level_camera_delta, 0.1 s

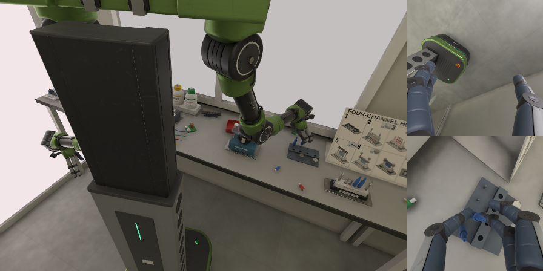R 589 747 923, 48 86 -17, 17 -28 -94, 16, tips 0 -12 145, 12 30 146, -12 13 148. L -657 899 821, 23 97 -8, -30 15 94, 126, tips 0 75 145, 12 -74 147, -12 -74 147. Base. Camera 1663, 2 63 78, 100 -4 0

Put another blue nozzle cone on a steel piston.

R508459477499504500485t500503498i500500500m500496499 L500500500 B500500500
